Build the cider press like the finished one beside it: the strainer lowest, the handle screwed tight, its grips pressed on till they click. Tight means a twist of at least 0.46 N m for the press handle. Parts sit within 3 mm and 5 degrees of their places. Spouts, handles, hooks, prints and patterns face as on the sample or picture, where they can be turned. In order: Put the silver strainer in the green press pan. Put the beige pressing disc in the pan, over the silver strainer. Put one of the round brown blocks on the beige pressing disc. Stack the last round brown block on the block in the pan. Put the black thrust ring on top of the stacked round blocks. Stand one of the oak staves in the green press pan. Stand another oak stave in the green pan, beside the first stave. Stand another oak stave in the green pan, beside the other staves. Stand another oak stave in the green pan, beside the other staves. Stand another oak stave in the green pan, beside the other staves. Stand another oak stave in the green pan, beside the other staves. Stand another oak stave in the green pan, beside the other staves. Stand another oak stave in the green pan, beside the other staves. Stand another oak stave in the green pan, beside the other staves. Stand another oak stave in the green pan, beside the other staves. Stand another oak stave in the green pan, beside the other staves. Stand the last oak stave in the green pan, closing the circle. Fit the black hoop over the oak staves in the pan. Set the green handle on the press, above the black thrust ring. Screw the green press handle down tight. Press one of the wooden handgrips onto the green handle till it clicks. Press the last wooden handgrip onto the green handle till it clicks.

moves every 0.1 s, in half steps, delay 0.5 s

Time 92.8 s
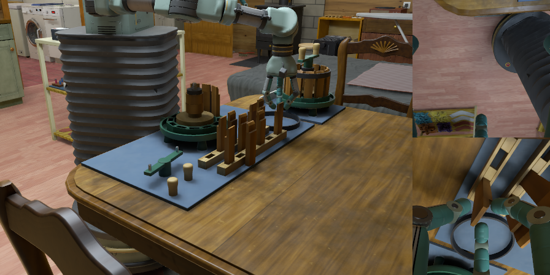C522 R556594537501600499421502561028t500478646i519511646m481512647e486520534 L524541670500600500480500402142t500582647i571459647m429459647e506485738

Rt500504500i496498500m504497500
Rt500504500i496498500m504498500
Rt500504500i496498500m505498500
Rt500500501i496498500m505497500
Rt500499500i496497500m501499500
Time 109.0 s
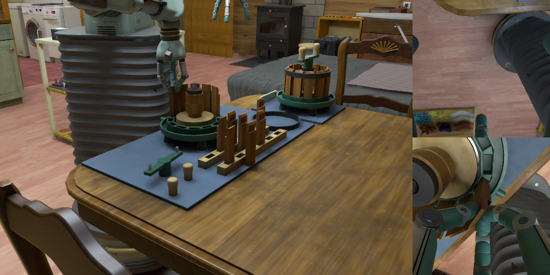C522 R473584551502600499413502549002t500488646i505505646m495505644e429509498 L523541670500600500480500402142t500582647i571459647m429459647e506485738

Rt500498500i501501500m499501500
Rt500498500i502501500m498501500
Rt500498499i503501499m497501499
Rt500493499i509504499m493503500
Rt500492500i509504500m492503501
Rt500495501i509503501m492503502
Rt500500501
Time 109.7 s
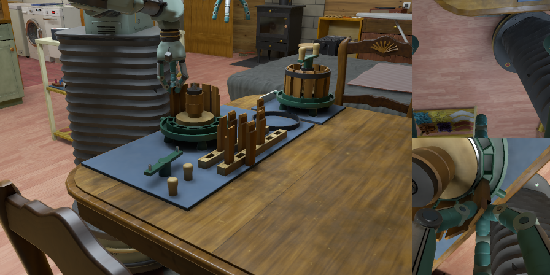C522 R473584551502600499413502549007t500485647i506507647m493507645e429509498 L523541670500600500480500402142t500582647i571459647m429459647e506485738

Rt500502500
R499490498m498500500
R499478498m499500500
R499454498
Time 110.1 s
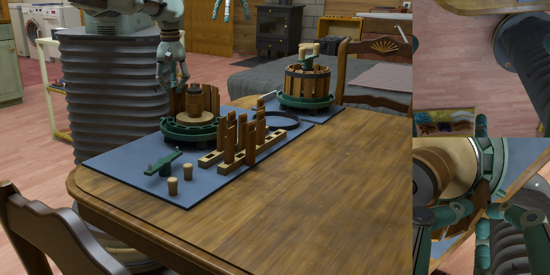C522 R473584551502600499413502549021t500478646i514510646m487509645e429510498 L523541670500600500480500402142t500582647i571459647m429459647e506485738

R499426498
R513416481t500499500i502501500m498501500
R535428453500502500500
R556454426501504502500e490480502
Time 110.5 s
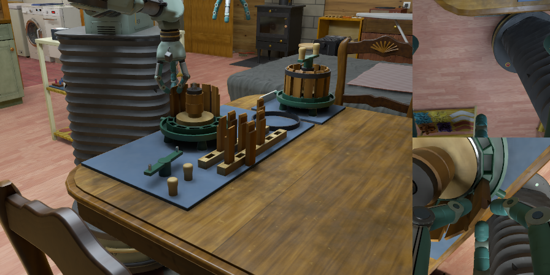C522 R473584551502600499413502549025t500479647i517510647m483510646e429509498 L523541670500600500480500402142t500582647i571459647m429459647e506485738

R569478411501506502500t500499500
R574496404
R575510401497506499500
R575522401497506499500
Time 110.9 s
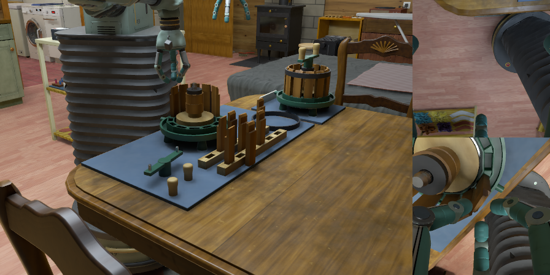C522 R474572549503600499413503549026t500479647i518511647m482511646e426505498 L523541670500600500480500402142t500582647i571459647m429459647e506485738

R572532403
R571542405499504498500
R570548408499504498500
R568554413499506498500
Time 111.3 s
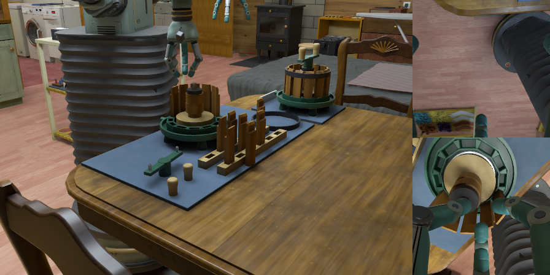C522 R486569535501600500414501552028t500478647i519511647m481511646e426504498 L523541670500600500480500402142t500582647i571459647m429459647e506485738

R560556421
R545548440497504499500
R525528464
hold
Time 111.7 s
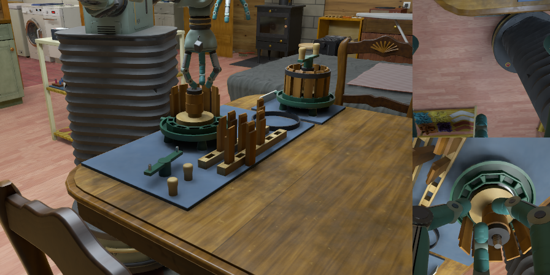C522 R497573520501600500416501554028t500478647i519511647m481511646e430505499 L523541670500600500480500402142t500582647i571459647m429459647e506485738

hold
hold
hold
R498506501
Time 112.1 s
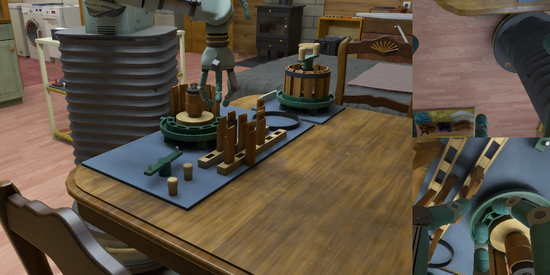C522 R509584505501600499417501556028t500478647i519511647m481511646e440509501 L524541670500600500480500402142t500582647i571459647m429459647e506485738

R498516501
R498532501
R497544499
R497544499e512516503
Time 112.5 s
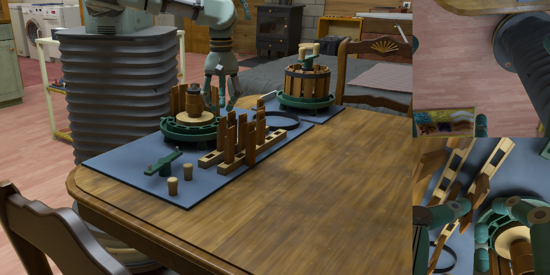C522 R510584504501600499417502556028t500478647i519511647m481511646e440509501 L523541670500600500480500402142t500582647i571459647m429459647e506485738

R498532501e512512503
R498518501500498500500e511502504
Re505504502
hold
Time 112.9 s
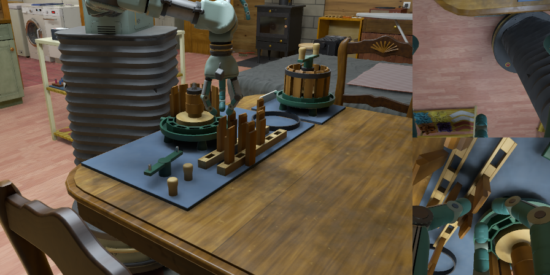C522 R510589504501600499417502556028t500478647i519511647m481511646e441511501 L523541670500600500480500402142t500582647i571459647m429459647e506485738

Rt500504500i497498500m503498500
Rt500505500i496497500m504498500
Rt500505500i496497500m504498500
Rt500505500i496497500m504498500
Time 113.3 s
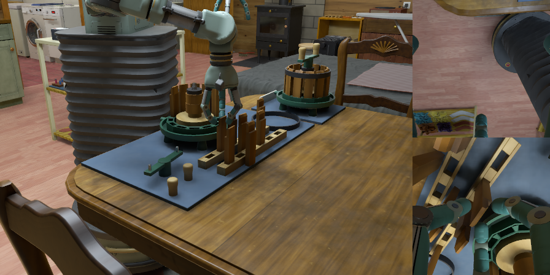C522 R510594504501600499417502556028t500478647i519511647m481511646e442512501 L523541670500600500480500402142t500582647i571459647m429459647e506485738

Rt500505500i495497500m504497500
Rt500505500m504497500
Rt500505500i495497500m504497500
Rt500499500i500500499m505497500
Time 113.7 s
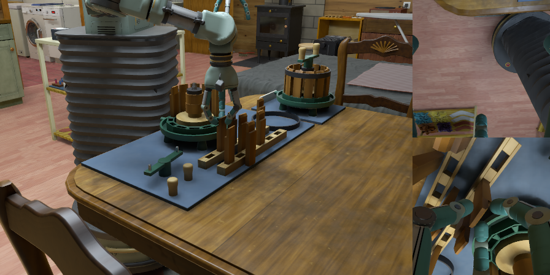C522 R510594504501600499417502556021t500482647i516509647m484509647e442512501 L523541670500600500480500402142t500582647i571459647m429459647e506485738

Rt500499499m505497499
Ri501500499m506496499
Rt500515493i484490491m514492491
Rt500527485i471483479m525485479
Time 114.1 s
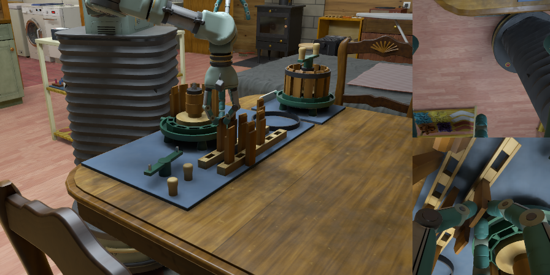C522 R510594504501600499417502556013t500486647i513508647m487508647e442512501 L523541670500600500480500402142t500582647i571459647m429459647e506485738

R498494501t500534477i464479467m532480467
R498480501i470479472m529479470
R498460501t500531478i469479470m528478470
R491432504500496500500t500530479m530479468
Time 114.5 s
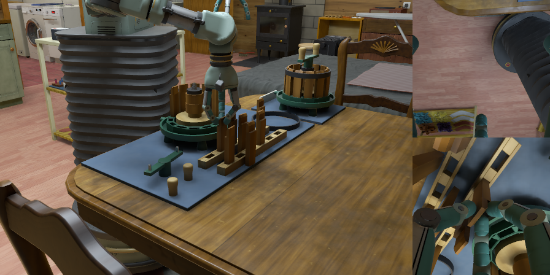C522 R510594504501600499417502556011t500484647i512508646m491506647e442512501 L523541670500600500480500402142t500582647i571459647m429459647e506485738

R477410513500490500500
R455402527500482500500
R433410540500472500500
R416428552500466500500
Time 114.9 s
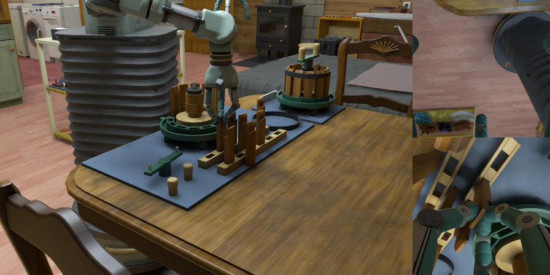C522 R510593504501600499417502556002t500489646i505506644m495506645e442512501 L523541670500600500480500402142t500582647i571459647m429459647e506485738

R406446559501464502500
R399466562501464502500
R394482567501464502500e424516489
R396492575501464502500e430520491
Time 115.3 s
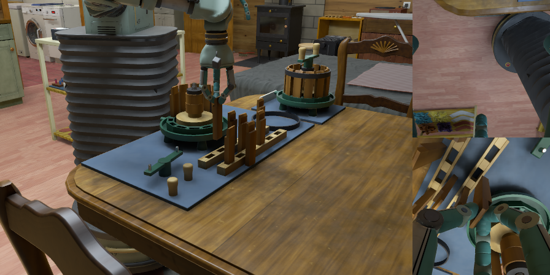C522 R504576508502600499412502548002t500489646i505506644m495506645e434506499 L523541670500600500480500402142t500582647i571459647m429459647e506485738

R402496583500462500500e442520494
R414500595501462502500e468510497
R429502599503464501500
R452518577503474501500
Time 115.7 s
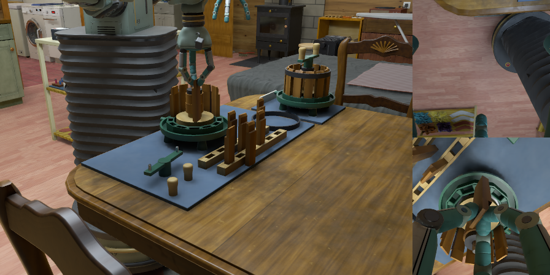C522 R487570519502600499404502528002t500489646i505506644m495506645e420506497 L523541670500600500480500402142t500582647i571459647m429459647e506485738

R474532548
R488530521
R494518507
hold
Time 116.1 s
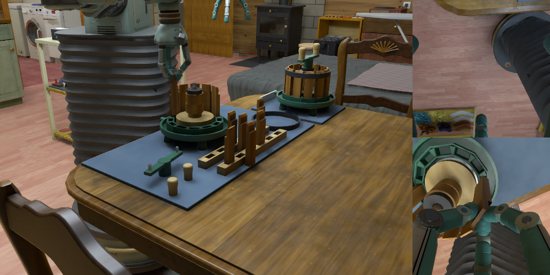C522 R472570534502600499400502506002t500489646i505506644m495506645e412509496 L523541670500600500480500402142t500582647i571459647m429459647e506485738

R498500501500500500500
hold
hold
R504502505498498501500
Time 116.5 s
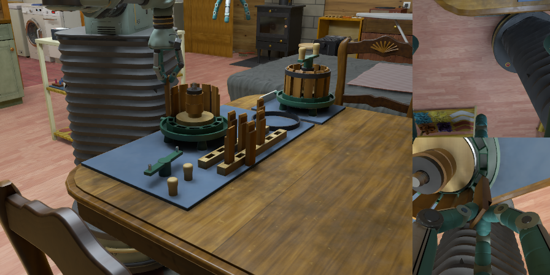C522 R469574540502600500400502500002t500489646i505506644m495506645e413510496 L524541670500600500480500402142t500582647i571459647m429459647e506485738

R508508507497496499500
R508516507
R503522507
R500530504498498501500
R498534501
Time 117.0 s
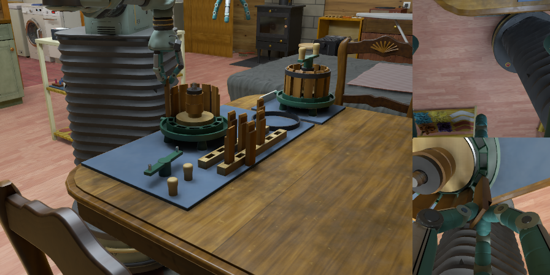C522 R469575540502600500400502500002t500489646i505506644m495506645e414509496 L523541670500600500480500402142t500582647i571459647m429459647e506485738

R497534499500500500500
R499528498
R498518501
hold
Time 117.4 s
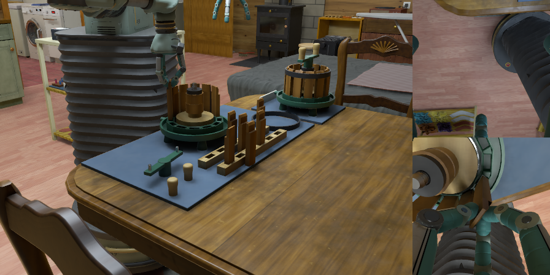C522 R471578541502600499400502498002t500489646i505506644m495506645e417509496 L523541670500600500480500402142t500582647i571459647m429459647e506485738

R498500501
hold
hold
Rt500516491i483488487m517488486
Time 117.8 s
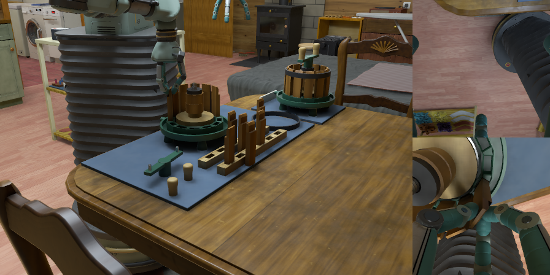C522 R471584541501600499400501498002t500489646i505506644m495506645e418511496 L523541670500600500480500402142t500582647i571459647m429459647e506485738

Rt500501500i499500500m501500500
Rt500499500i501501500m499501500
Rt500498500i502501500m498501500
Rt500497499i503501499m497501499
Rt500494499i507502500m493503500
Rt500493500i508502502m492503501
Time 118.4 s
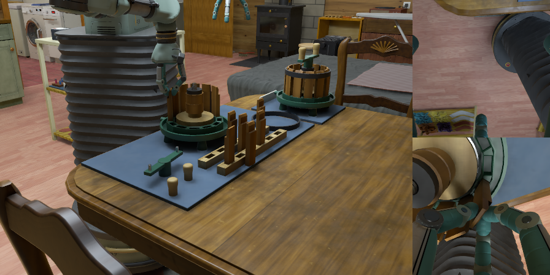C522 R471584541502600499400502498004t500488646i505507644m494506645e418511496 L523541670500600500480500402142t500582647i571459647m429459647e506485738

Rt500496500i508502502m492502501
Rt500499501
Ri503501501
R498490501m498500501
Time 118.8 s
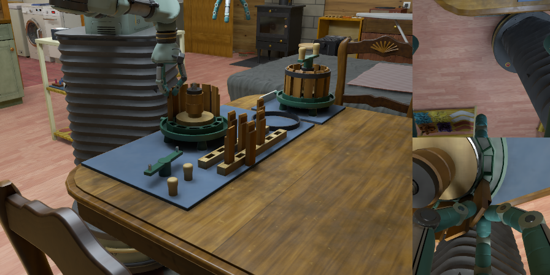C522 R471584541502600499400502498011t500484646i509508644m491508645e418511496 L523541670500600500480500402142t500582647i571459647m429459647e506485738

R498476501
R501452497i501500500
R503424492500502500500
R517418475500508500500t500498500i502500500m499501500
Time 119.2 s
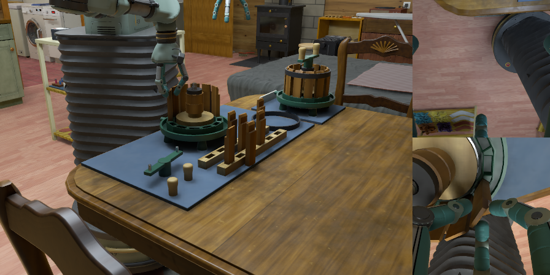C522 R471584541502600499400502498023t500480647i516510646m483510646e418511496 L523541670500600500480500402142t500582647i571459647m429459647e506485738

R537430447500516500500
R557458423500524500500
R569486406500530500500
R574506399500532500500
